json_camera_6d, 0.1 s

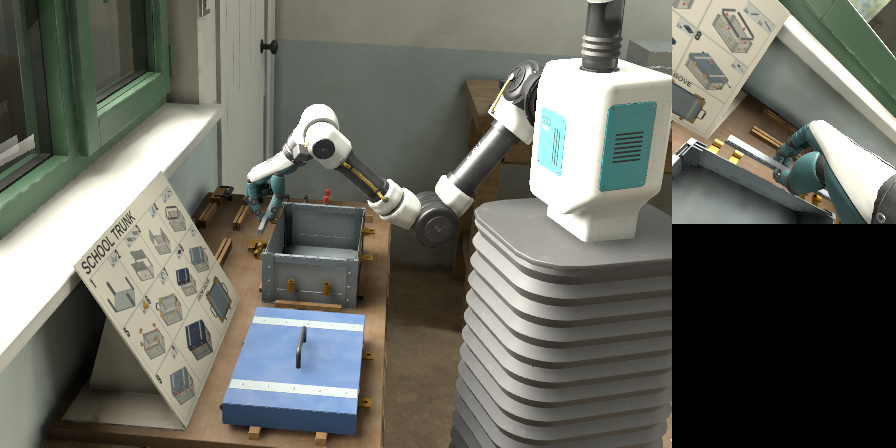R -148 -21 1614, -5 92 39, -99 -10 11, 4, tips 14 35 125, 24 53 126, 6 55 125, -9 38 59, -21 39 54. Base. Camera 765, 4 -92 -38
{"arm": {"position": [-0.148, -0.021, 1.614], "rotation": [-0.140, 0.380, -0.914, -0.989, -0.100, 0.110], "gripper": 0.004, "thumb": [0.014, 0.035, 0.125], "index": [0.024, 0.053, 0.126], "middle": [0.006, 0.055, 0.125], "ring": [-0.009, 0.038, 0.059], "little": [-0.021, 0.039, 0.054]}, "base": [0.000, 0.000, 0.000]}

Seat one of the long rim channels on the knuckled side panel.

{"arm": {"position": [-0.133, -0.011, 1.602], "rotation": [-0.141, 0.376, -0.916, -0.989, -0.094, 0.113], "gripper": 0.000, "thumb": [0.016, 0.051, 0.119], "index": [0.021, 0.045, 0.122], "middle": [0.006, 0.048, 0.122], "ring": [-0.010, 0.038, 0.059], "little": [-0.020, 0.040, 0.053]}, "base": [0.000, 0.000, 0.000]}
